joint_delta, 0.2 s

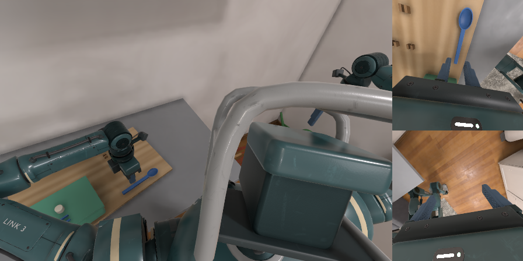R joints 13 121 0 103 122 -95 11, 330 -454 276, 0 0 -100, 0 -100 0, 110. L joints 105 62 -103 129 96 -87 5, 345 232 96, -1 1 -100, -88 -48 1, 31. Torso joints 253. Base. Camera -34 143 725, 64 -22 -74, -24 -97 9

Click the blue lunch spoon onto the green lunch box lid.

R501499499500500500500500 L464488485497458533515500 B500500500
